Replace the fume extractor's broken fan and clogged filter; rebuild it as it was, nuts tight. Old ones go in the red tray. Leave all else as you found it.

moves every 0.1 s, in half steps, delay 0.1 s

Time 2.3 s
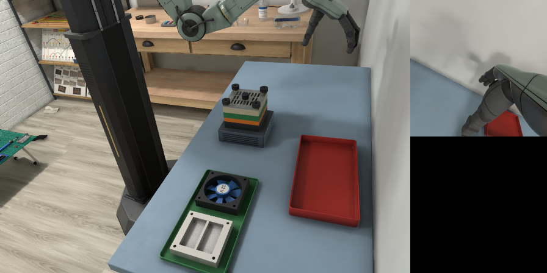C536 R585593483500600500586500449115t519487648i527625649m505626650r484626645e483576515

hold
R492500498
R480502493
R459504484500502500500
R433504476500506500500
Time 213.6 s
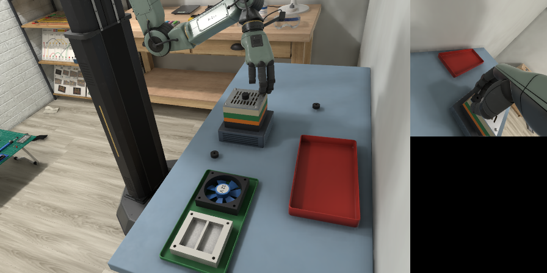C536 R534616467500600500496500400023t520535649i531576650m508577650r486548580e453588522

Rt500508498i499497499m500496499r500500499
Rt502519494i498492497m499492496r500500497
R500500500t502524491i498489496m499489495r500500496
Rt502522492r500500496
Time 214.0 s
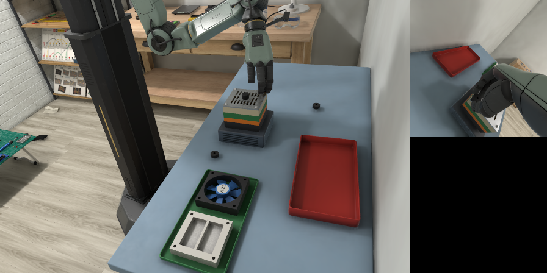C536 R534616467500600500491500400017t520538648i531574649m508575650r486548578e455588522

R499498498500490500500t501517495i499491498m500491497r500500497
R499500498500472500500t500515495i499492498r500500497
R499500498500452500500m500492497r500501497
R497500499500436500500t500515495i499494498r500501497
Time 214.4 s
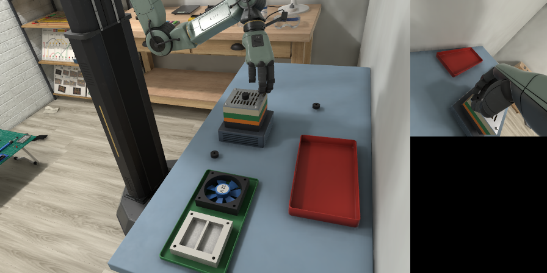C536 R534616467499600500501500400016t520539648i531573650m508574649r486548574e452588522

R497500499500428500500t501516495r500501497
R497500499501430497500
R497500499501432497500t501517495i498493498r500501497
R498500501499434498500
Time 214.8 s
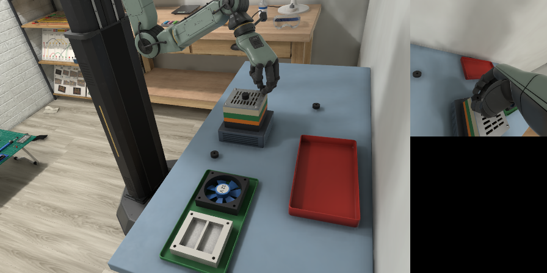C536 R533616467499600500550500413016t520538648i531573649m508574649r486549570e442590524

R500500500500436500500
R499500498502436499500t500516496r500502499
R499500498502434499500
R499500498500432500500
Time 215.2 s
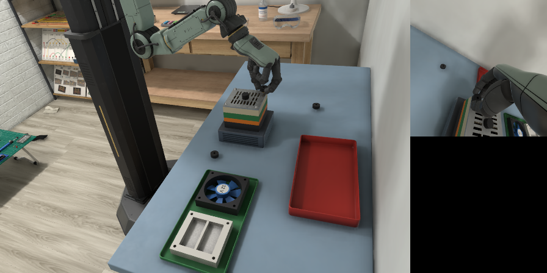C536 R533616467499600500585500447016t520539648i530573650m508574649r486551567e439590524

R499500498500432500500t500514496i499493498
R499500498502430499500t499511496i499495498m500494498
R499500498502424499500t499510497m500495498
R501500497501420502500t499509497
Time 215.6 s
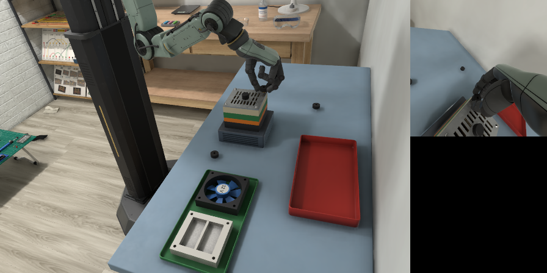C536 R533616467500600499600500497016t520539649i530573650m508575650r486552567e444589518

R501500497501422502500t500505499i500497500m500497499
R502500499503432501500t500501500i500499500m500499500
R500500500503462501500t500499500i500501500m500501500
R500500500501510502500
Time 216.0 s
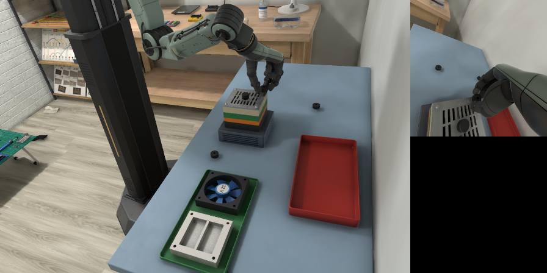C536 R533616467501600499586500551018t520537649i531574650m508575650r486552567e453586506

R498500501501550502500i500501500m500501500
R498500501500572500500t500499500i500501500m500501500
R498500501500580500500t500496500i500505500m500504500
R501500502500578500500i500506500m500504500r500498505
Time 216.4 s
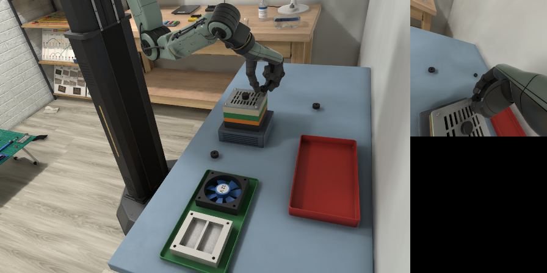C536 R533616467500600500597500526020t520536649i531576650m508576650r486552567e449587512

R501500502499574498500r500496508
R501500502497570499500i500501500r500497508
R501500502498568501500i500499500r500499507
R501500502498566501500
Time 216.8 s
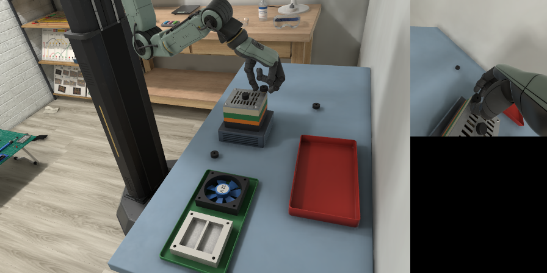C536 R533616467500600500595500469029t520533649i531581650m508580650r486548575e441590522

R501502502498564501500r500500503
R501500502499564498500
R500500500500564500500
R500500500498566501500t500501500m500499500
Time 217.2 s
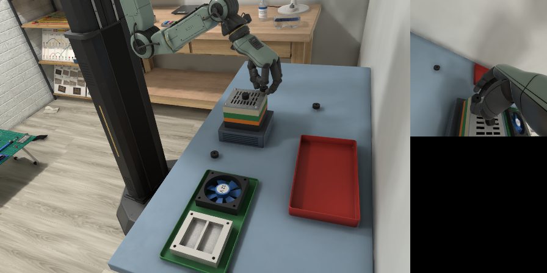C536 R533616467500600500569500427028t520533649i531580650m508580650r486548579e439590525

R503500501498568501500t500504500i500496500m500495500
R503500501501572502500t500505500m500495500
R503500501501570502500t500504500i500495500m500495500
R503500501499560503500i500499500m500498500
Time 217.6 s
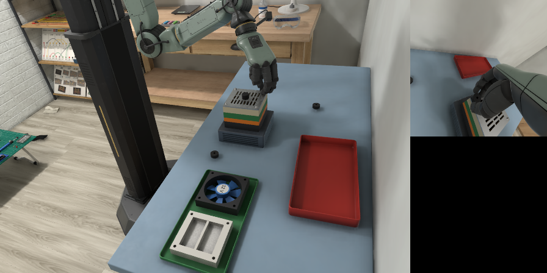C536 R533616467501600500523500403022t520536649i531577650m508576650r486548579e446589523

R501500502499532503500t501512496i499495498m500495497r500500498
R500500500501490502500t503523492i498490496m499490495r500500496
R500500500501456502500t504525491i498489496m499489495
R499498498501436502500t504526490i498488496m499488495r500500496
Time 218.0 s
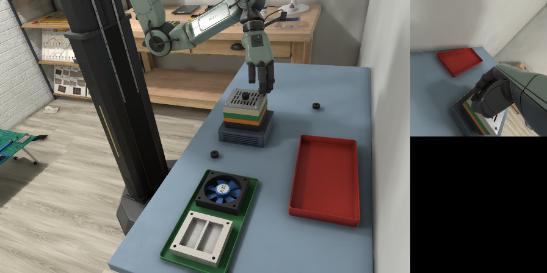C536 R534616467500600500501500400017t519538648i530575649m508574649r486548577e451588522

R499498498500428500500t503527490i498487496r500500497
R500498500499430498500r500501497
R500498500499432498500t501526490m500491496r500501497
R500498500502434499500t501524491i499487496r500501497
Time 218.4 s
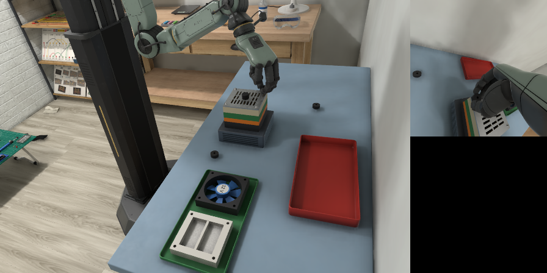C536 R533616467499600500550500413015t521539648i530575649m507572649r486549573e442590524

R500498500502436499500t500522492i499488496m500492496r500501497
R500500500500436500500t500521492r500501497
R500500500500436500500t500520493i498489497m500492497r500501498
R500498500502434499500i498490497m500493497r500502498
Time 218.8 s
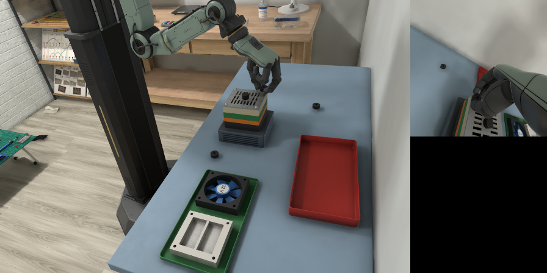C536 R533616467499600500585500448015t520539648i531575649m508573649r486550569e439590524

R500498500502432499500
R500500500500430500500t500518494
R500500500500424500500i499490497
R500500500501420502500
